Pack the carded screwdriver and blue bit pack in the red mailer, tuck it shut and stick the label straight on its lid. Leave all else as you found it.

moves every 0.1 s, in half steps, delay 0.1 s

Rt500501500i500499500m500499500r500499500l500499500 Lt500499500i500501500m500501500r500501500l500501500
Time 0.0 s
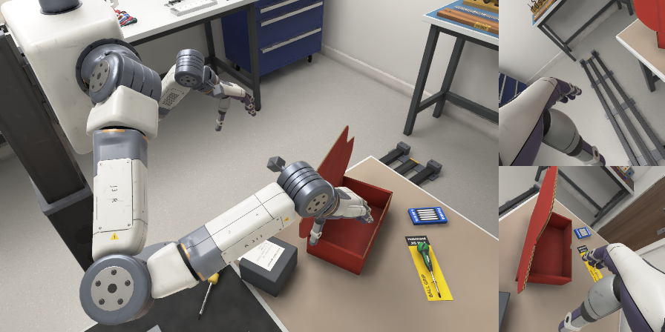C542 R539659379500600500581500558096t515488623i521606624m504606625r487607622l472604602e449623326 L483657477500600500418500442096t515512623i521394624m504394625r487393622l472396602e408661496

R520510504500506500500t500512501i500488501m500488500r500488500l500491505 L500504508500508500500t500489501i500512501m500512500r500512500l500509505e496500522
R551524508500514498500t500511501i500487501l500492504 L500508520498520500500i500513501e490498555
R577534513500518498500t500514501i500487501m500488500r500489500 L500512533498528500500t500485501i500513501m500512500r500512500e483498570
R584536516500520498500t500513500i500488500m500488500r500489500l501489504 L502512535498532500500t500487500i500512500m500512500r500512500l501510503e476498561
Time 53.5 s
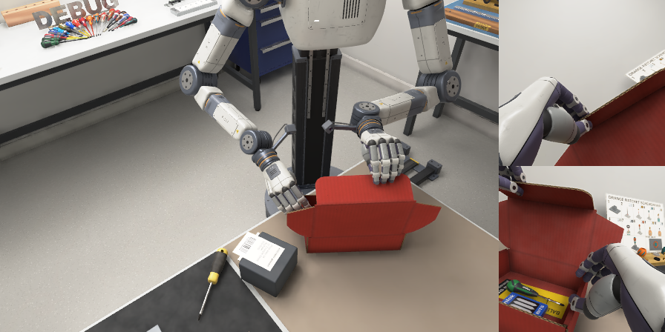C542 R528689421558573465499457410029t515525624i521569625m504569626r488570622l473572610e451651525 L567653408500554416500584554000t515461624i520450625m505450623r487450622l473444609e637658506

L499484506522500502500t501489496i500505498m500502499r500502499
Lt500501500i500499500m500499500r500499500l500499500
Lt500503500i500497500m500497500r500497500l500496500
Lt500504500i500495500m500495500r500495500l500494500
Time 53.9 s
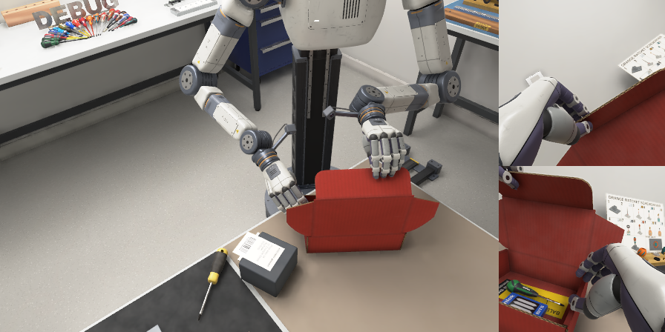C542 R528689421558574465500457410029t515525624i521569625m504569626r488570622l473572610e451651525 L567651409500564423500577564000t515464625i521449625m504449623r487449622l473444609e637658505

Lt500504499i500490500m500492501r500489501
Lt500502500i500492500r501492500
Li500495500m500496502l500498501
hold
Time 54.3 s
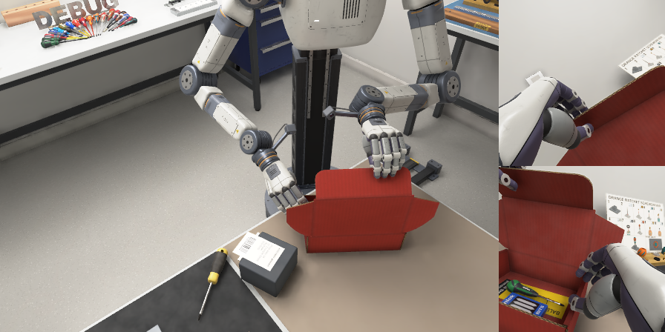C542 R528689421558574465500457410029t515525624i521569625m504569626r488570622l473572610e451651525 L567651409500564423500577564013t515467625i521439625m504440625r488439622l473437609e636658505

Rt493482500
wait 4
L498502498
hold
Rt492483501
hold
hold
R497506504 L499492506508500500500t500508500i500491500m500491500r500491500l500492500e502496490
R497496504 L499480514516500499500
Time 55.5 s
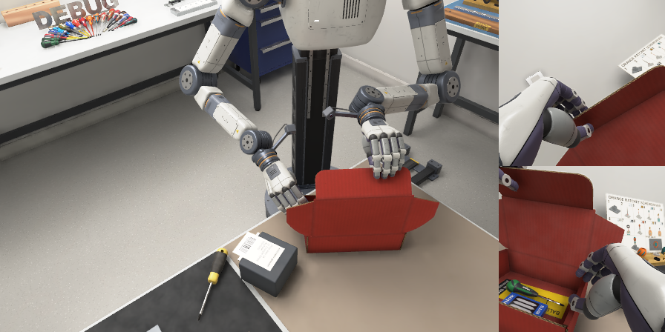C542 R528689421558574465500457410029t515525624i521569625m504569626r488570622l473572610e451651525 L567651409500565424500576565013t515467625i521439625m504440625r488439622l473437610e636658505

R497480504 L501466529525500499500m500492500l500493500
R491466502502500500500t494488500 L501456537526500503500
R460462505507506493500t498497500 L513446529524500513500
R426466504515514487500t505511500 L530444512520498524500t500501500
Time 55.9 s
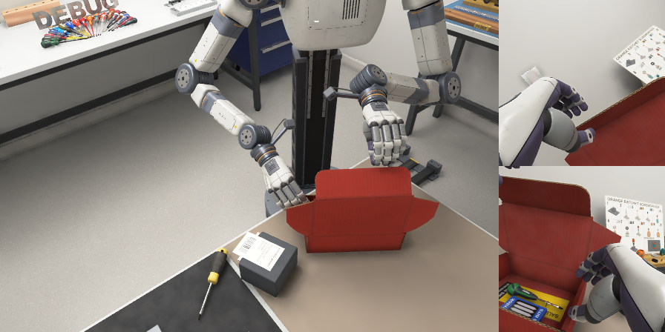C542 R525683422558574466498460409045t508509625i521569625m504569626r488570622l473572610e446648525 L568642416497577436498564577030t515475625i521431625m504431625r488430622l473429610e635657502

R417462488520518481500t507514500 L547458499518498532500e525490495
R429450464520520481500t506512499 L558478493516496534500e539490507
R448442439520520481500 L569500489516496534500
R469442427522520482500 L572518487516498534500
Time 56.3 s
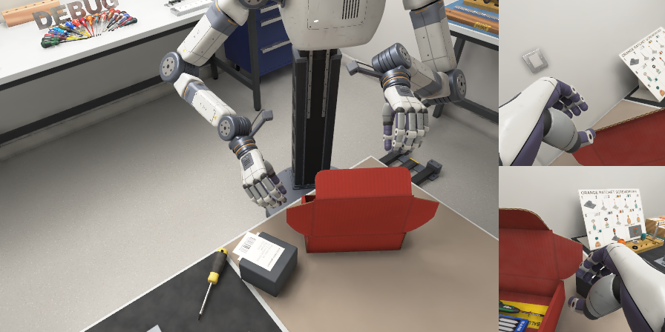C542 R511675418562571467483472406031t514523625i521569625m504569626r488570622l473572610e438640524 L576637416482581445485553583030t515476625i521430625m504431625r488430622l473429610e639655501

R484444422522520480500e494478426 L574532484516498534500
R497450428522520480500 L577544480516496534500
R507466442522520482500 L575552478516496534500
R514480460520520481500 L574558475516496534500
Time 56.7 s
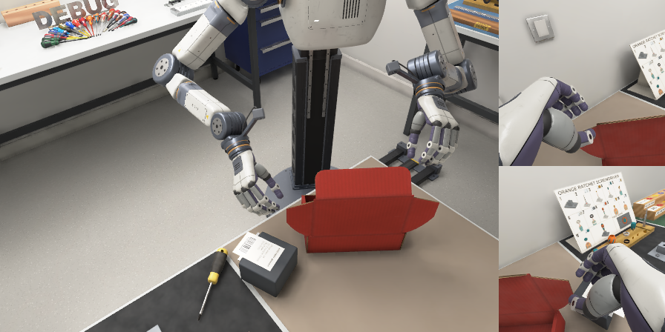C542 R509663401568566469465493407030t515524624i521569625m504569626r488570622l473572610e438636508 L593645412461581455471535589030t515476625i521430625m504431625r488430622l473429610e653653512

R512492480512514488500 L566560472514498533500
L557560468514498533500e535484519
L547554466516496534500
L535548464516496532500
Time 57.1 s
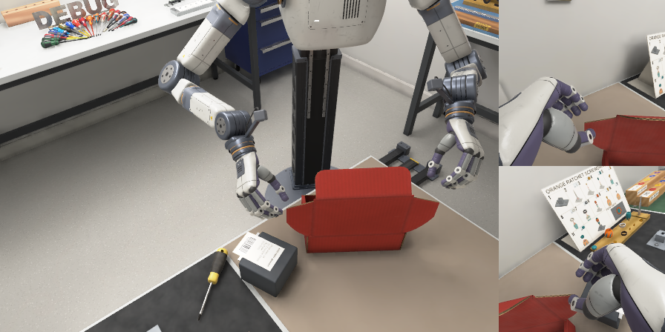C542 R510662399570564468459500409030t515524624i521569625m504569626r488570622l473572610e441639506 L604657406443574463463517591030t515476625i521430625m504431625r488430622l473429610e660650516

L520538459516496532500
L506526458515498529500
L499512473508498520500
L498504489
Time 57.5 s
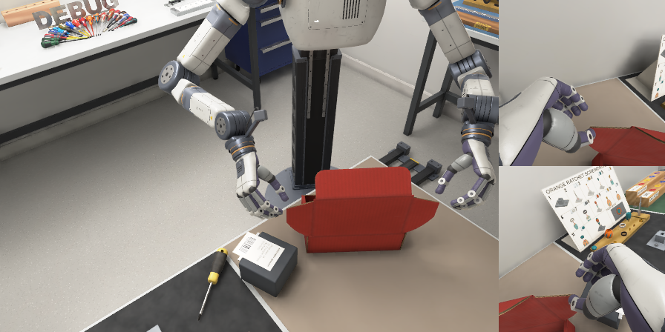C542 R510662399570564468459500409030t515524624i521569625m504569626r488570622l473572610e441639506 L606662398430565469460501591030t515476625i521430625m504431625r488430622l473429610e660649512

hold
L500500502500500500500
hold
hold
hold
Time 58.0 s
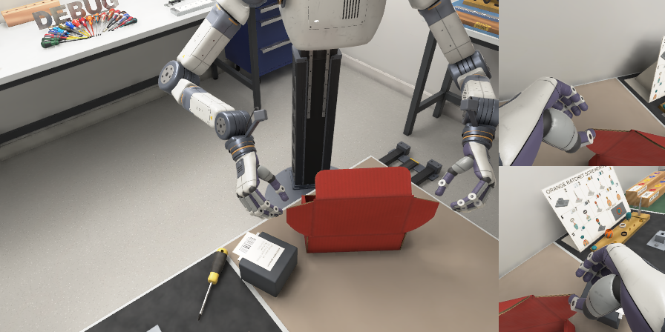C542 R510662399570564468459500409030t515524624i521569625m504569626r488570622l473572610e441639506 L606662398430564469459500591030t515476625i521430625m504431625r488430622l473429610e659649512

hold
R498502500
hold
R498500500
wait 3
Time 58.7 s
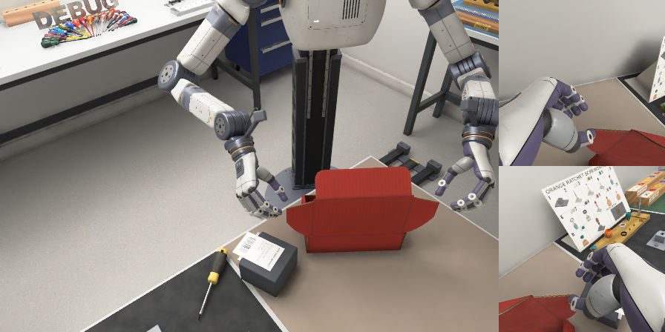C542 R510662399570564468459500409030t515524624i521569625m504569626r488570622l473572610e441639506 L606662398430564469459500591030t515476625i521430625m504431625r488430622l473429610e659649512

R520518500t500501500i500499500m500499500r500498500l500498500 L480518500t500497499m500501499r500502500l500501500
R539534499t501506499i500496499m500497499r500496500l500496500 L459534500t501491498i500503499m500502499r500504500l500503500
R542538502t500501500i500499500m500499500 L455538500t500497500i500504500m500504500
R530526502t500505499i500497499m500498499 L467526500
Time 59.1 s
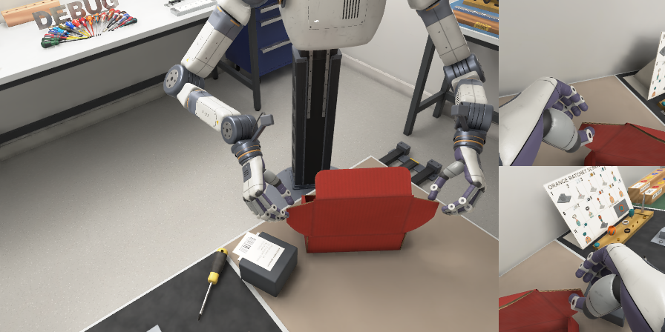C542 R516667399570564468459500409024t515528624i521567625m504567625r488567622l473568610e446644505 L600667398430564469459500591023t516470623i521433625m504433625r488433622l473431610e654652512

R516514501t500501501i500499501m500498501 L484512501i500498501m500499501
Rt500504500i500498500m500498500 Lt500493499i500502500m500501500
Rt501511497i500495499m500497499 L500500500t500501500i500499500m499500500
R500500500t500502500i500499500m500499500r500494500l500494500 Lt500496499i500503499m500503499r500505500l500506500
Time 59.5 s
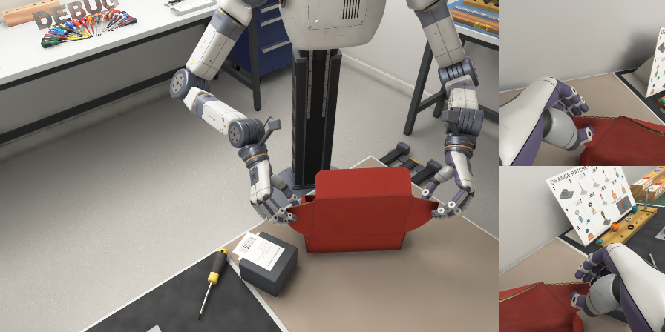C542 R518669399570564468459500409018t516532623i521564625m504565625r488566622l473568610e448646505 L598669399430564469459500591020t515468624i521434625m504434625r488434622l473431610e652653512

R500500502t500505499i500497500m500498500 Lt500498501i500504500m500505500l500505500
Rt499498502i500498501m500496501l500494499 L500500502r500505500l500506500
Rt499500501i500496500m500495500r500495500l500494499 Lm500504501r500505500l500506500
Rt499500501i500496500m500495500r500495500l500494500 Lt500495500i500504500m500505500r500505500l500506500
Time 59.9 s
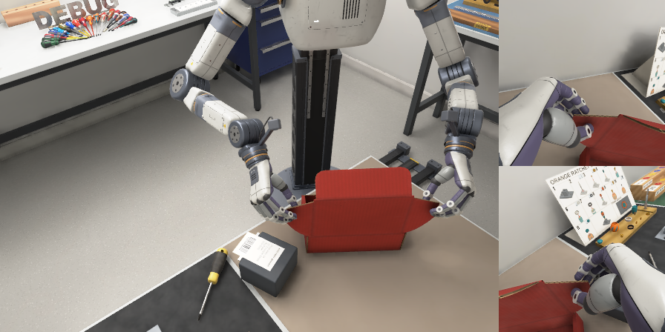C542 R518669399570564468459500409012t515534624i521561625m504561626r488560622l473560609e448646506 L597669399430564469459500591014t515467625i521438625m504439625r488440622l473439610e652654512

Rt500503500i500495500m500495500r500495500 Lt500495500i500504500m500505500r500506500l500506500
Rt500504500i500496500m500495500r500501500l500495500 Lt500499499i500504500m500506499r500500499l500506500
Rt500499500i500495500m500495500 Li500505500m500505500r500499499
Rt500499500i500495500m500494500 Li500505500m500505500
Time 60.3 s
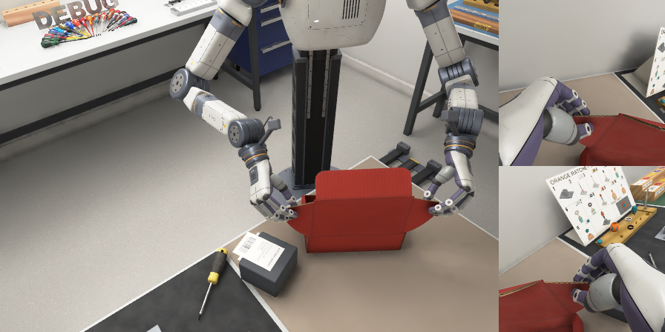C542 R518669399570564468459500409005t515535624i521556625m504556626r487559622l473554609e448646506 L597669399430564469459500591007t515466625i521442625m504445625r488441622l473446610e653653512

Ri500495500m500499500 Li500505500m500504500
Rt500505499i500499499m500499499r500499499l500498500 Li500505500m500500499
Rt501513496i500497498m501498498r500498499 Lt500495499i500502499m500501499l500503500
Rt502519494i499494497m501495498r500498499 Lt501488496i500504497m500503498r500501500
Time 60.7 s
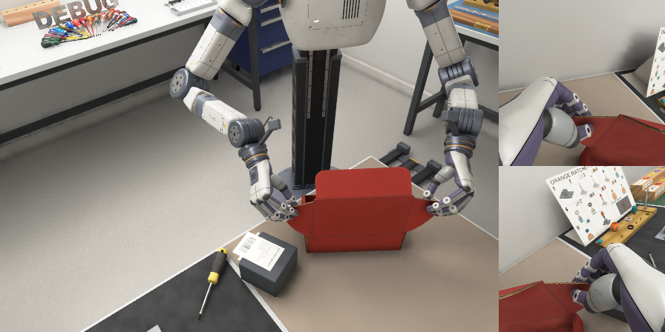C542 R518669399570564468459500409002t515536624i521552624m504555626r487558621l472552609e448646506 L597669399430564469459500591004t515466624i521448625m504446625r488441621l473447610e652653512

Rt502517494m501494497 Lt502482494i499506497m500506498r500502499
R500500502i499493497m500493496r500497499l500499500 L502500502500498500500i499506497m501507497
R501500506500510500500t502515494m500492496 L501500506500490500500r500502499
R502500513500520500500i500492497 L499500514500480500500m501508497
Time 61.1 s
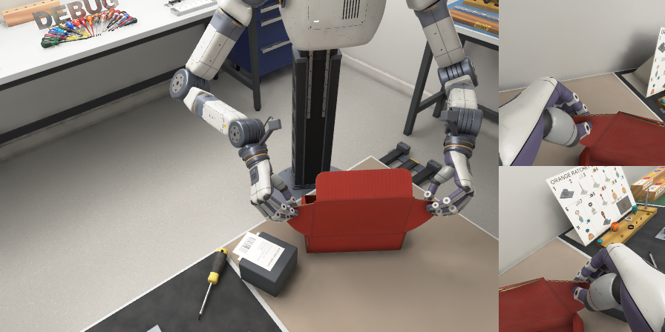C542 R518669399569564467457500410000t515538624i520551624m504554625r487557621l473551609e449647507 L597669399431564467457500590000t515463623i520450624m504447625r488441621l473450610e651655513

R504500521500526500500i500493497m500493497 L496500522500474500500i500506498
R507502526500526500500e546538537 L493500525500474500500
R511502529500526500500e550536536 L487502528500474500500t502485495l500501500
R517502530500526500500e558538536 L480502529502474500500
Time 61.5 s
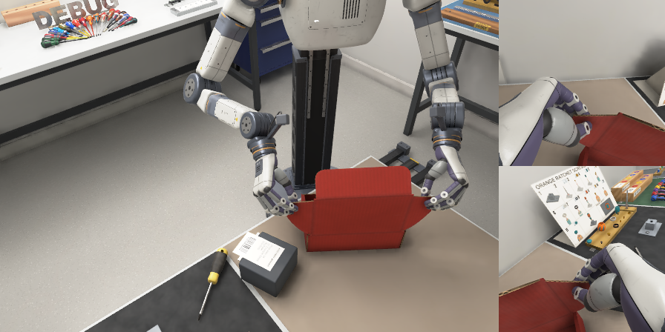C542 R519669404562564455442499419000t515539623i521551624m503554625r487558621l473551609e458654514 L597669403438564455442501581000t515462623i521450624m504447626r487441621l473450610e640661521

R525502529500528498500e569540533 L474502530502474500500e429526533
R531500528500526498500e574536528 L468502527500474500500i499507497m500509496e438518527
R536500523500526498500 L463502522500474502500e448512519
R537502517500526498500t501514495i499491496m501495498 L460502517500474502500e454510508
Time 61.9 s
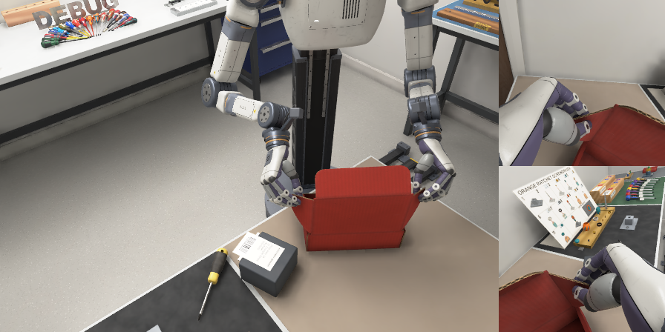C542 R523669409552564444427499431000t516539623i521552625m504552624r487556620l473551609e472662520 L593669408448564444427501569000t516462624i520448624m504450625r488443621l473451610e628665527

R539502511500526500500 L459502513502476502500i500509496m501505497e455508500
R539502507502524500500e564516496 L460504509502476500500t500485494m501503498e459506492
R538502503502524500500i500489496m500498500e546508480 L461504503500476500500e464502485
R534504502500522500500t499515494i500490496m500499500e531504475 L463504503498478500500t498485495i500509497m500503499e473500483
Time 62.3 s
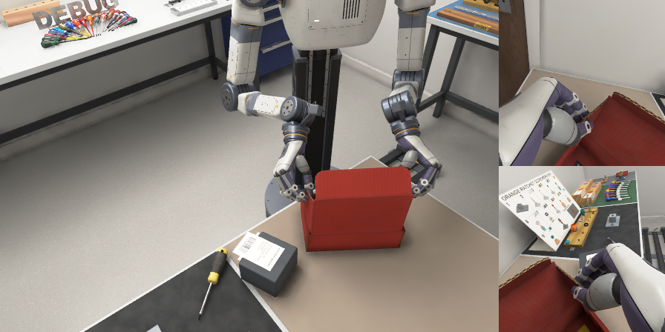C542 R528668411541564435416499446000t517539624i520554625m504551624r487556620l473551609e485665520 L588669410459564435416501554000t518462624i520447625m504450624r488443621l473451610e620666526

R526512515492514499500e503500494 L471512515494486501500e502500500
R519522530486504497500e479498525 L478522530487496502500e532498522
R513532541482498499500t497514495e474498550 L484532540483504503500t496487495e550496538
R510540543482496499500e487500567 L488540542481506503500e542496549
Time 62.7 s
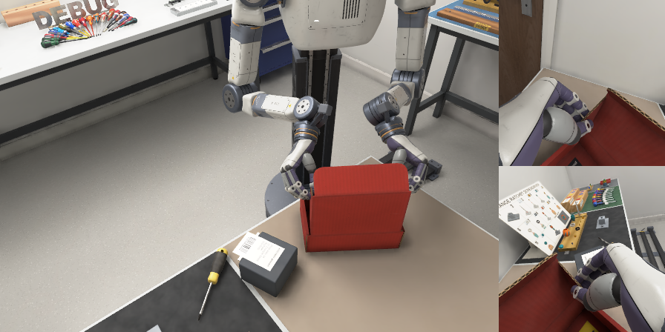C542 R530671415535558426411495454000t517539624i520555625m504552625r487556620l473551609e484665524 L586671415465558426411505546000t518461624i521445626m504449625r488443621l473451610e624666529

R509546540482494499500e491498568 L489548539482506501500e524498554
R507552536482494499500e489496557 L489552535482506501500e515498552
R507554530484494499500e486494542 L490556529484504501500e510496543
R506552523486496499500e487494528 L494554521488504500500e506496534
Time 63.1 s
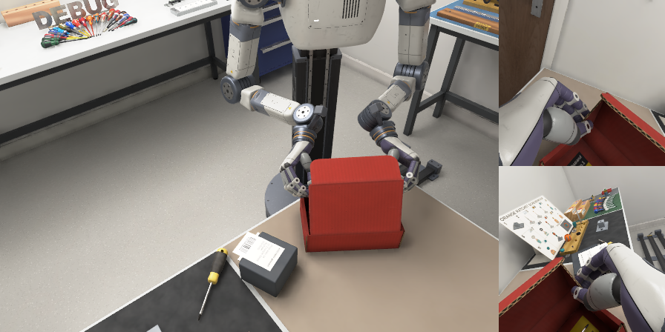C542 R530678423535546419412488455000t516538624i520555625m504551625r487556620l473551609e482664536 L586678423465546419411512545000t517462624i521446626m504450625r488443621l473451610e628665540

R503546515490496500500e489496516 L495548513490504500500e499498526
R500536508494496501500 L498538510494506501500e496498524
R501520504498496500500 L497524506
R504512501500496500500 L496516501502504500500
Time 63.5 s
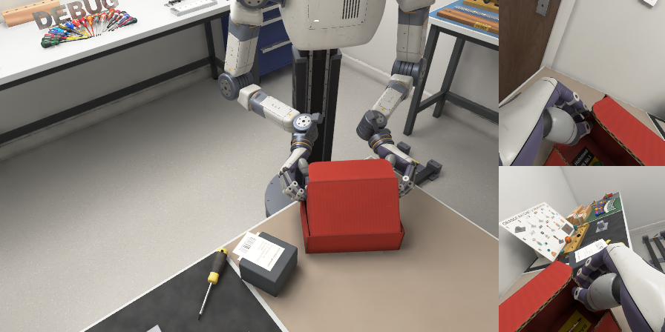C542 R529684426536540416412485456000t514538624i520554625m504551625r487556620l473551609e480663539 L587683425464540416412515545000t516462624i521446625m504450625r488443621l473451610e627665545

Ri500488496m500499500 Li499511495m500503498
hold
hold
Rt500508498i499494498m500500499 Lt497489496i498509497m500501500
Rt500501500i499500500m500500499 Lt497491497i498508498r500499501
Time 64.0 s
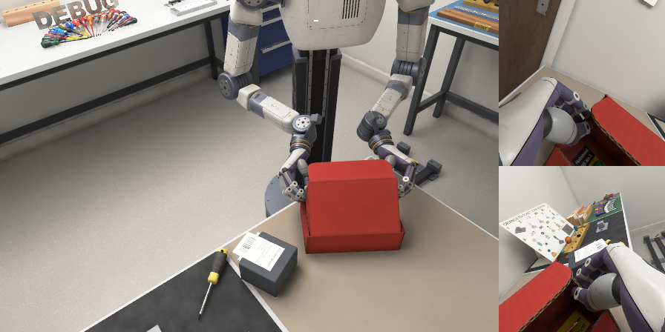C542 R529684426536540416412485455000t515538624i521554625m504551625r487556620l473551609e480663539 L587684425464540416412515545000t516463624i522446625m504450625r488443621l473451610e627665545

Rt500498500i499502500m500502500r500502500l500502500 Lt497493497i499507498
Rt500497500i500504500m500505501r500505500l500505500 Lt498494498m501501500
Rt500490499i500511499m500514500r500510500l500516500 Lt498494498i500506498m501500500
Rt500488499i501516499m500514500r500511501l499515500 L494506499502502498500r500501500
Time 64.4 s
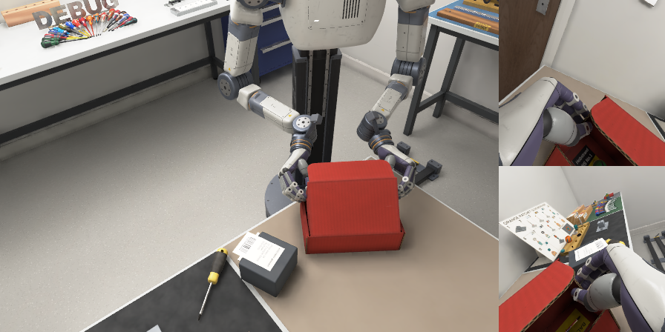C542 R529684426536541416412485455006t515535625i520558625m504555625r487559620l473554609e480663539 L587684425463540416412514545001t515464624i521447625m504450626r488442621l473451610e627665545

Rt500491500i501516499m500512500r500509501 Lt498494498i499505498m500499500
Ri501507500l500508500 Lm500501499
Ri500499501 Lt499495498
Ri500496501
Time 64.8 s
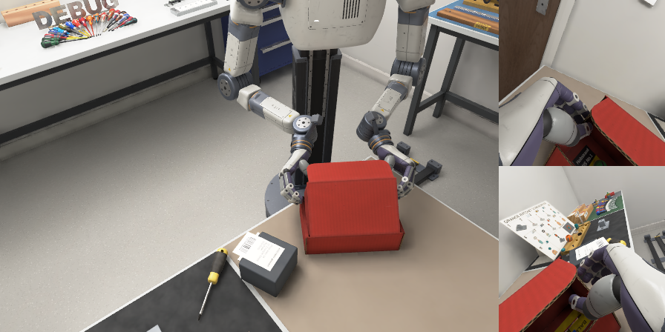C542 R530685426537541417412485454032t515524624i521573624m504569625r487569621l472569609e480663538 L586684425464540416412515545002t515465624i521447625m504450625r488443621l473451610e627665545

R500502502t500495500i500502501m500506500r500506500l500506500
R500502508 Li500504499
R498502520500496500500
R494504533500492502500m500501500
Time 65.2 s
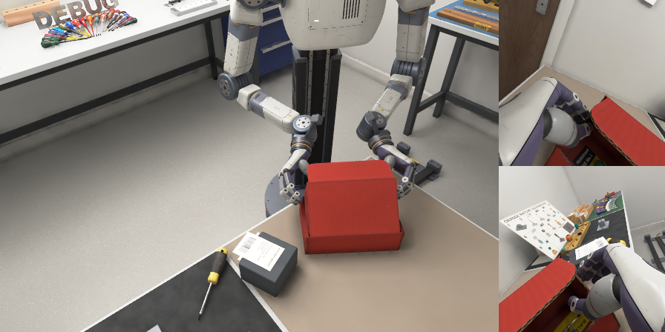C542 R530685427537541417413485454038t514520624i521574626m504574625r487574621l472576609e479663540 L586684425464540416412515545002t515465624i521447625m504450625r488443621l473451610e627665545

R484504544501482506500t501494500i500505500m500505500r500505500l500506500
R472506552500472508500
R453498544499468516500t500499500i500501500m500501500r500501500l500501500
R439484523499472524500
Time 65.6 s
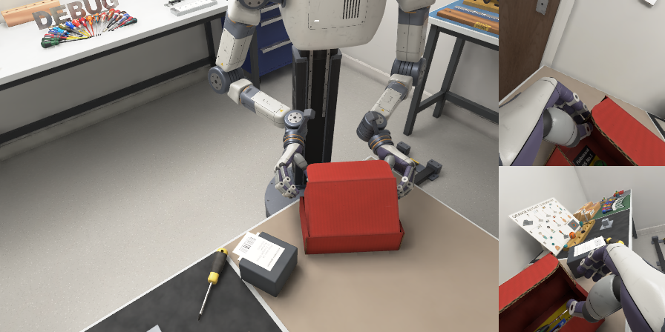C542 R526686436547543423421481441048t515515624i521578626m504579625r487579621l472581609e464656546 L586684425463540416412515545002t515465624i521447625m504450625r488443621l473451610e627665545

R438466496500476531500e400446479
R448448472500478535500t500501500e411450457
R465434449500478535500e426456437
R482424433500478535500e440460419
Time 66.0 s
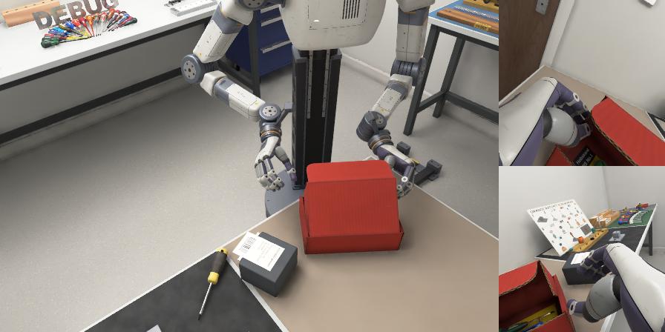C542 R514678435548554431438466429044t515517624i521576626m504576625r487577621l472579609e445646538 L586684425463540416412515545002t515465624i521447625m504450625r488443621l473451610e627665545

R500420425500478535500e454466402
R517416420500478535500e468470390
R535420425500478535500e485476387
R550424432500478535500e503482387
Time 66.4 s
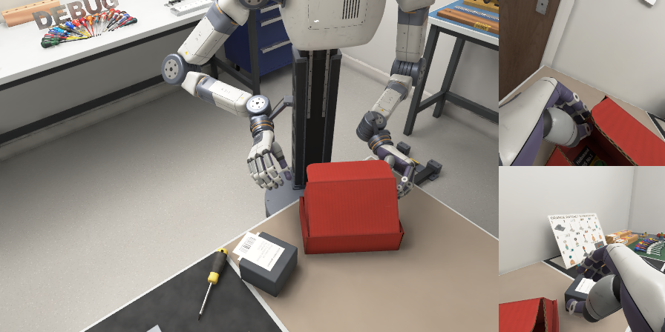C542 R515662420544565438460453421044t515517624i521576626m504576625r487577621l472579609e438640517 L586684425464540416412515545002t515465624i521447625m504450625r488443621l473451610e627665545

R567436448500478535500e522492392
R584446463500478535500e540500398
R598466488500478535500e554512410
R607486514500478533500e564522429
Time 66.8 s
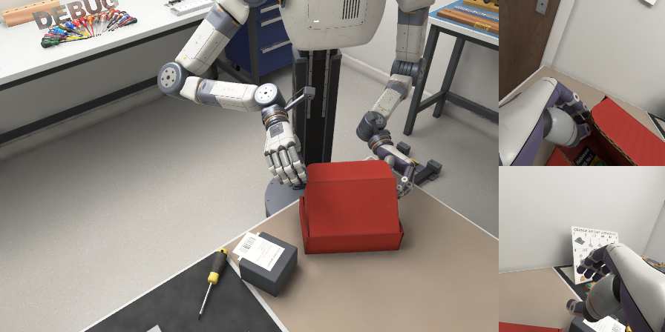C542 R529650410536575445485446417044t515517624i521576626m504576625r487577621l472579609e445639496 L586684425464540416412515545002t515465624i521447625m504450625r488443621l473451610e627665545

R607506539501480529500e570532452 L498506500
R601518556499484524500e571536471
R593530567500486522500
R586538573501488518500
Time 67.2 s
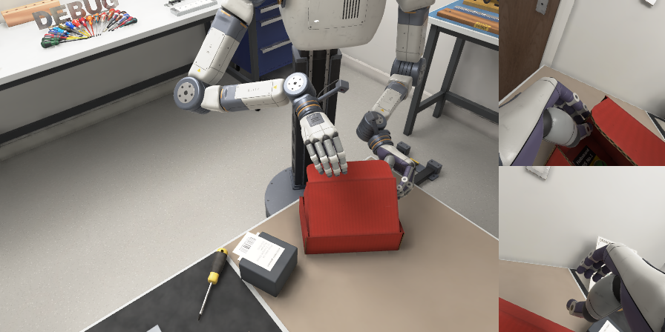C542 R550652419527581449506445417044t515517624i521576626m504576625r487577621l472579609e460647489 L586684425464540416412515545002t515465624i521447625m504450625r488443621l473451610e627665545

R564534559500492512500
R531518532501496506500
R507504507 Lt500495499
hold
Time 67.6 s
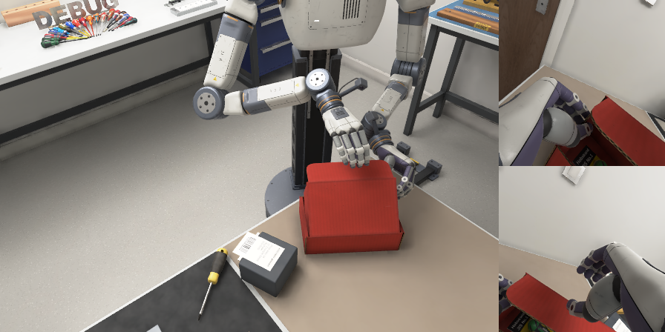C542 R561657429523584450515446417044t515517624i521576626m504576625r487577621l472579609e467651490 L586684425463540416412515545002t515465624i521447625m504450625r488443621l473451610e627665545

hold
hold
hold
R497524504500498500500 Lt500489497i499508497m500502499r500501500
R494546509e484502519 Lt501481493i499511495m500504498r500502499
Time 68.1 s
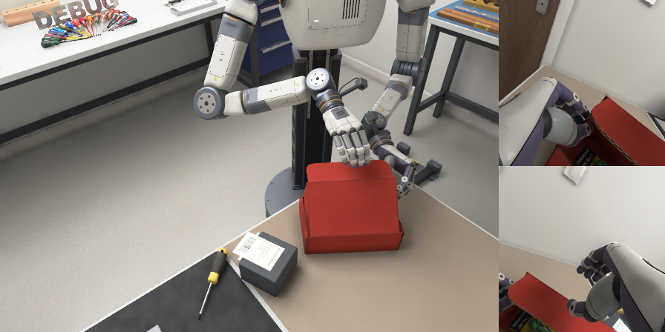C542 R561657429523584450515446417044t515517624i521576626m504576625r487577621l472579609e466651491 L586684425463540416412515545002t516465625i521447625m504450625r488443621l473451610e627665545

R495546507e486502518 Lt501479492i499513494m500504498r500503499
R498532502e494502511 L498506500t501484494i499510495r500502499
R500522500 L500504500t500495499i499503499m500501500r500499500
R500518500 L502504502t500502500i499499500m500498500r500497501l500499500
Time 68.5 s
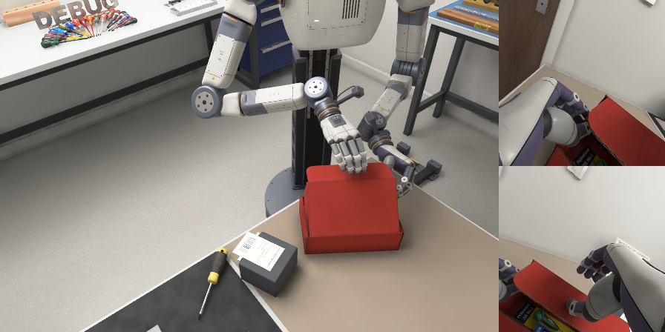C542 R560665430524584450516446417043t515518624i521576626m504576625r487577621l472579609e464652494 L586684425464541416412515545000t516464624i521448625m504451624r488445620l473451610e627665545

R500512500 L501504506t500504500i500497500m500496500r500494501l500496500
Rt500498500 L502504513t500506500i500493500m500493500r500493501l500494500
R500504500 L503502525500506498500t499518500i500480500m500481501r500488500l500474500
R500504500 L509504538501514496500t499505500i500492501m500490501r500496500l500489500
